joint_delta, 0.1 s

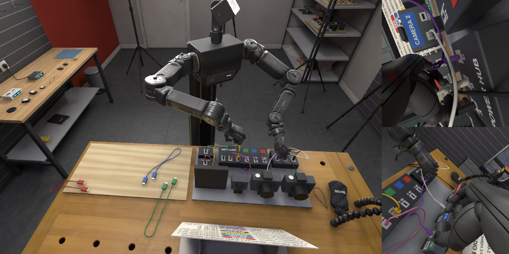R joints 101 51 -101 87 -61 57 146, 568 -193 257, -5 2 -100, 46 89 0, 8, tips 15 25 91, 15 54 92, 5 36 62, -9 33 55, -18 33 50. L joints 62 34 -93 90 -10 -42 22, 644 101 83, 80 36 -49, -42 91 -2, 9, tips 15 -24 90, 14 -55 92, 6 -36 62, -8 -34 55, -18 -33 50. Torso joints 846. Base. Camera 1067 -601 925, -68 28 -68, 42 91 -4

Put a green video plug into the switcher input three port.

R500501500501500499500499t500500500i500500500m500500500r500501499l501500499 L508507499521513486491501t500500500i500500500m500500499l500500501 B500500500
